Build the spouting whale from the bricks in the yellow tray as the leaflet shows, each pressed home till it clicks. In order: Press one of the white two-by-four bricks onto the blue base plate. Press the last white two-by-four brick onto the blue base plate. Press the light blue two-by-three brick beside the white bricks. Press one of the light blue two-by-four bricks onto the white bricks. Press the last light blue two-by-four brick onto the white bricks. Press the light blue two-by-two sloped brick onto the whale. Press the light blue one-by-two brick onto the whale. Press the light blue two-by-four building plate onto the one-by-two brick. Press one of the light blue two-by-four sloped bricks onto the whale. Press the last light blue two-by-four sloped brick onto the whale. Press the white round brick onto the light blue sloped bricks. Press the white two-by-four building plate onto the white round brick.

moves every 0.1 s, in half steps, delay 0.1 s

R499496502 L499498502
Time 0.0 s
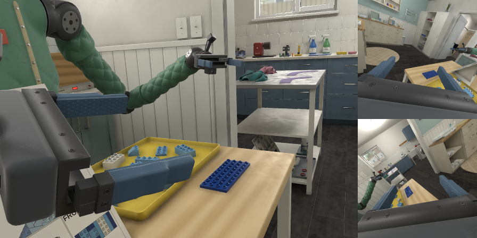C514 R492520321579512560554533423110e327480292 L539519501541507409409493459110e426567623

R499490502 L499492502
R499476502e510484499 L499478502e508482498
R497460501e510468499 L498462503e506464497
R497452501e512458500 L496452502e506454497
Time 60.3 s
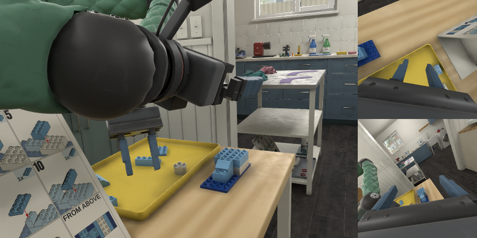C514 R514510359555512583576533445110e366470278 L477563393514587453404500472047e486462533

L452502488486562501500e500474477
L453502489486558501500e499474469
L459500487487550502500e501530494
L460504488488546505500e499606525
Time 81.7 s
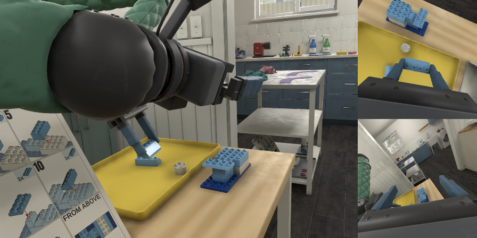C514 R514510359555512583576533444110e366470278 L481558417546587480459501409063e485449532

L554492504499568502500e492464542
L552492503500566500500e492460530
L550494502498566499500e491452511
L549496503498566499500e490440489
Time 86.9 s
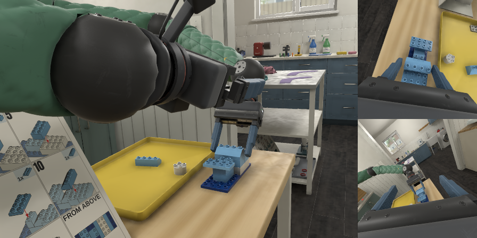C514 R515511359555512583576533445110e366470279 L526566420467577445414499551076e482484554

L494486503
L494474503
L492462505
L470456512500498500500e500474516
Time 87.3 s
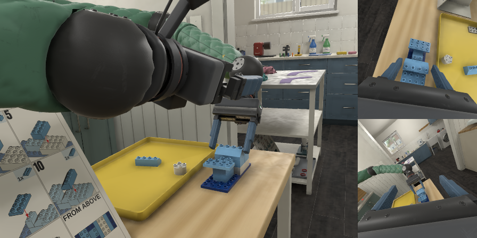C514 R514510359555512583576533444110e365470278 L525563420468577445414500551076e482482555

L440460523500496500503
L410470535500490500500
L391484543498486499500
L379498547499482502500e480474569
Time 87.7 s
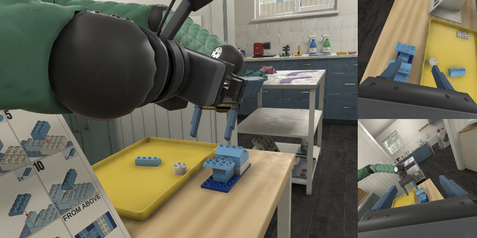C514 R514510359555512583576533445110e365470278 L511556425471577444411500546079e480474565

L384506543499482502500
L385518541499482502500
L391526540500484500500
L403530535500486500500e491482523
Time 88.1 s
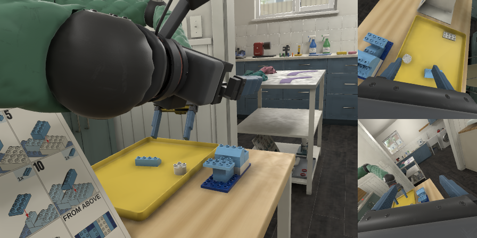C514 R514510359555512583576533445110e365470278 L487559434479577440406500534079e476467580

L423530529500490500500e497488510
L451530520499494502500e501500498
L471528513499496502500e502516492
L486516504e503516495
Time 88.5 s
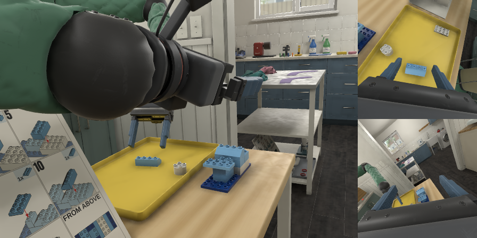C514 R514510359555512583576533445110e366470278 L474565439483576438404500527079e474462583

L494506503e502518492
Le502508497
hold
hold
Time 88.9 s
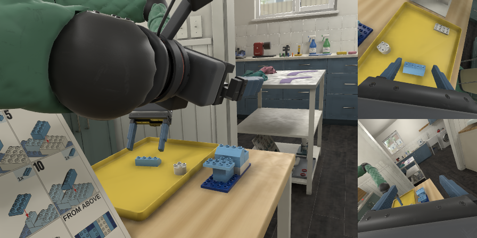C514 R514511359555512583576533445110e366470278 L473567439483576438404500527079e474462583

L502506501
L504518500
L503528499
L500532500
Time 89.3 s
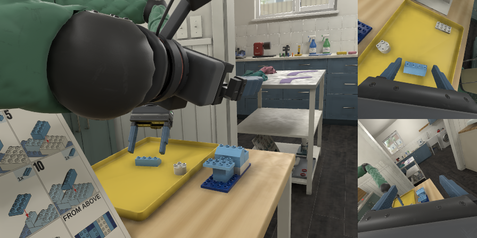C514 R514510359555512583576533445110e366470278 L473570439483576438404500527079e474464583

L499526502
L498512503501500498460
L496502502501500498460
L497498501500500500460
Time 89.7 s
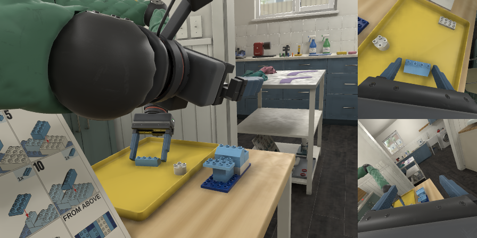C514 R514510359555512583576533445110e366470278 L474575439483577438404500527075e475467581

L497498501500500500460
L499494502500498500490
L497478501500500500490
L502460501500500500490
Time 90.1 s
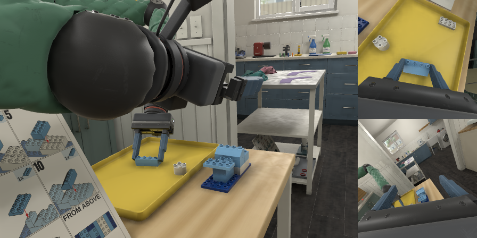C514 R514510359555512583576533445110e366470278 L474574439483577438404500526063e475467581

L520440498500502500500
L545430491500504500500
L577434483500510500500
L602444476500516500500
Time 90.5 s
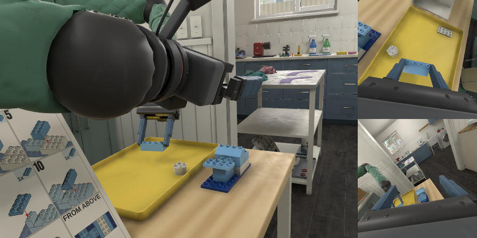C514 R514510359555512583576533444110e366470278 L480562437482577439404500529063e474464583

L616460473500518500500e516540456
L619470470498518499500e522538439
L622478470498518499500e525540426
L618488472498518499500e524540419
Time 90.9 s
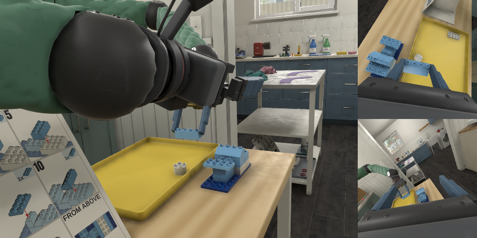C514 R514511359555512583576533445110e366470278 L505554431473577442409500541063e476469577

L605496476498514499500e523542414
L587504479499510497500e519538421
L558514488501506498500
L534520494
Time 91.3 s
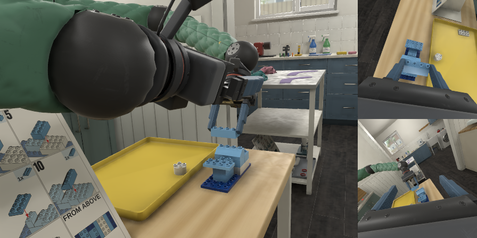C514 R514511359555512583576533445110e366469278 L526555426468576444414500550063e480475563

L514510499
hold
hold
hold
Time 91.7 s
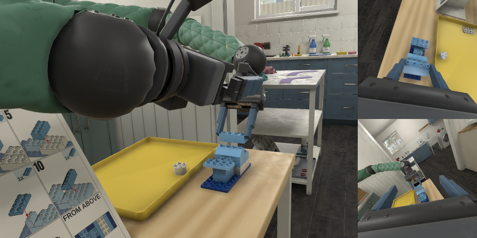C514 R514510359555512583576533445110e365470278 L529557426467577445414500551063e481478559

hold
hold
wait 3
L501512503500502500500
L501526503500504500500
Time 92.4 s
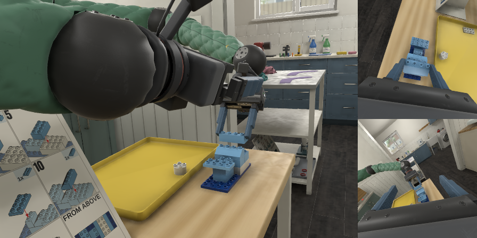C514 R514510359555512583576533445110e365470278 L529557425467577445414500551063e481478559

L499528502
L497516501
L497506501
L496502502
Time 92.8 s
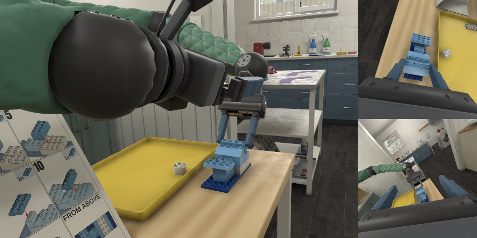C514 R514511359555512583576533445110e365470278 L529563425466577445415500552063e481481558

L498500503
L498504503
L499512502501500498500
L499522502502500497500
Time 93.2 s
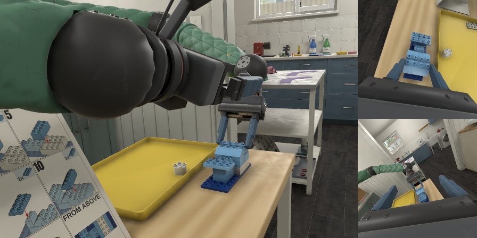C514 R514510359555512583576533445110e365470278 L529564425466577445415500552063e481482557

L499534502504500498500
L499542502506500497500
L499538502
hold
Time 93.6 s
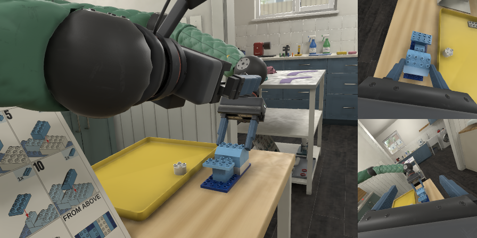C514 R513510359555512583576533445110e366470278 L529565425467577446415500552063e481483556

hold
hold
L499520502501500498500
L499504502498500499513e500506493
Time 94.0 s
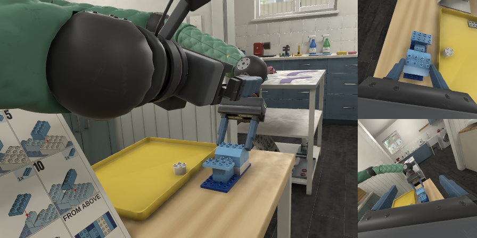C514 R514510359555512583576533445110e367470279 L529565425467578446415500552063e481483556

L499500502497500501500e501502491
Le502502489
hold
L494484503
